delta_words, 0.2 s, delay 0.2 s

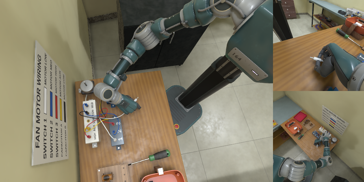R 39 844 233, 28 90 33, 73 2 -68, 1, tips 18 34 106, 19 56 108, 6 45 63, -10 42 56, -22 42 51. Base. Camera 865, 5 94 33, 100 -6 0

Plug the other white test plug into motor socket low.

R right 1 up 58 away 1 tipnear 2 cw 12 tipleft 10 close 1t500506497i501495497m500500500r500501500l501499500
